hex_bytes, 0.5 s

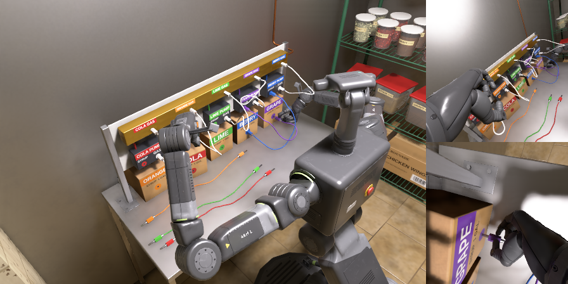R 295 1057 1427, -89 45 -8, 40 84 36, 4, tips 16 32 108, 18 58 110, 7 45 63, -10 43 56, -22 42 50. L -92 646 814, 20 88 43, 14 41 -90, 18, tips 17 -23 107, 17 -70 107, 6 -43 74, -10 -40 66, -21 -39 60. Base. Camera 1103, -4 64 77, 100 6 0

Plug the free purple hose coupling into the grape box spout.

81180580E800800800FFF7FC7C782A7FD83082B8008008008008008008008008007F87FA804800800800CE0800800800800800800800800800800800800800800800800800800
